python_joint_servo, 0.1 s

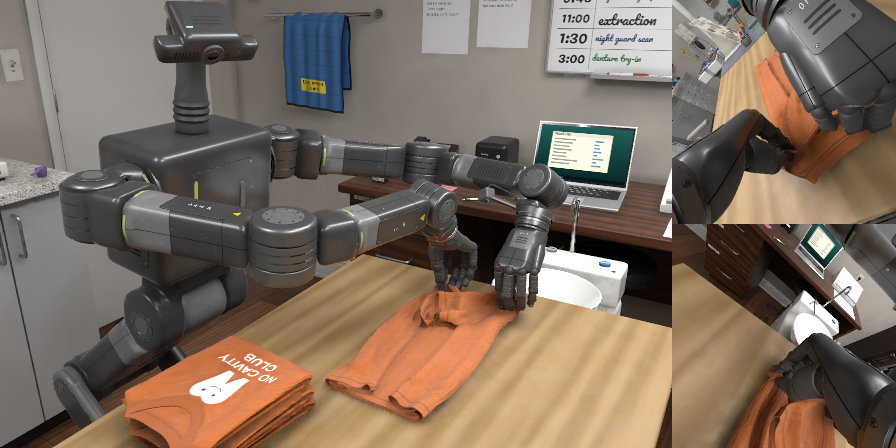R joints 92 -10 -89 67 94 -54 -16, 433 251 25, 0 -1 -100, 0 100 -1, 0, tips 14 38 124, 21 53 126, 3 52 126, -13 47 122, -28 48 109. L joints 86 45 -76 67 115 -80 -71, 562 246 24, 0 0 -100, 0 100 0, 0, tips 15 -41 124, 22 -52 126, 5 -50 125, -13 -47 122, -28 -49 110. Torso joints 223. Base. Camera 882 -752 543, -54 77 -34, 82 57 -2
right.servo_j([1.604, -0.179, -1.555, 1.172, 1.648, -0.944, -0.275])
right.gripper.move(0.000)
right.move_thumb(0.014, 0.038, 0.124)
right.move_index(0.021, 0.053, 0.126)
right.move_middle(0.003, 0.052, 0.126)
right.move_ring(-0.013, 0.047, 0.122)
right.move_little(-0.028, 0.048, 0.109)
left.servo_j([1.496, 0.777, -1.325, 1.168, 2.007, -1.394, -1.240])
left.gripper.move(0.000)
left.move_thumb(0.015, -0.041, 0.124)
left.move_index(0.022, -0.052, 0.126)
left.move_middle(0.005, -0.050, 0.125)
left.move_ring(-0.013, -0.047, 0.122)
left.move_little(-0.028, -0.049, 0.110)
torso.move(0.223)
base.move(0.000, 0.000, 0.000)

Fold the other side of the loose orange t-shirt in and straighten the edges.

right.servo_j([1.599, -0.181, -1.557, 1.167, 1.646, -0.941, -0.280])
right.move_thumb(0.020, 0.074, 0.105)
right.move_index(0.019, 0.030, 0.116)
right.move_middle(0.005, 0.039, 0.120)
left.servo_j([1.492, 0.774, -1.325, 1.163, 2.006, -1.391, -1.245])
left.move_thumb(0.020, -0.077, 0.105)
left.move_index(0.019, -0.029, 0.115)
left.move_middle(0.005, -0.040, 0.120)
left.move_little(-0.028, -0.050, 0.109)
